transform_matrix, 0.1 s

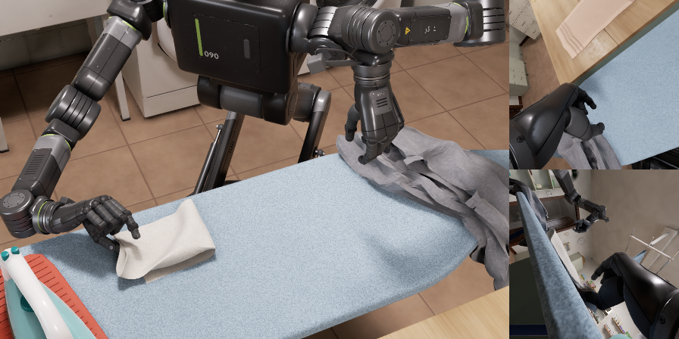R 636 22 919, 25 90 -35, -43 43 79, 14, tips 15 27 124, 15 67 125, 7 44 73, -10 40 64, -21 39 58. L 400 368 1066, -24 -25 -94, -65 -68 34, 19, tips 15 -23 125, 15 -71 125, 7 -43 74, -10 -40 66, -22 -39 60. Camera 1345 516 1893, -68 -25 -69, -35 94 2
right matrix: -0.864 -0.434 0.254 0.636 0.048 0.432 0.901 0.022 -0.500 0.791 -0.353 0.919; gripper: 0.014; thumb: 0.015 0.027 0.124; index: 0.015 0.067 0.125; middle: 0.007 0.044 0.073; ring: -0.010 0.040 0.064; little: -0.021 0.039 0.058
left matrix: 0.724 -0.648 -0.236 0.400 -0.689 -0.681 -0.247 0.368 -0.001 0.342 -0.940 1.066; gripper: 0.019; thumb: 0.015 -0.023 0.125; index: 0.015 -0.071 0.125; middle: 0.007 -0.043 0.074; ring: -0.010 -0.040 0.066; little: -0.022 -0.039 0.060

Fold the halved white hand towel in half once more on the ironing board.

right matrix: -0.864 -0.434 0.254 0.638 0.048 0.432 0.901 0.020 -0.500 0.791 -0.353 0.920; gripper: 0.013; ring: -0.010 0.040 0.065; little: -0.021 0.039 0.059
left matrix: 0.724 -0.648 -0.236 0.400 -0.689 -0.681 -0.247 0.369 -0.001 0.342 -0.940 1.067; thumb: 0.015 -0.023 0.124; little: -0.021 -0.039 0.059
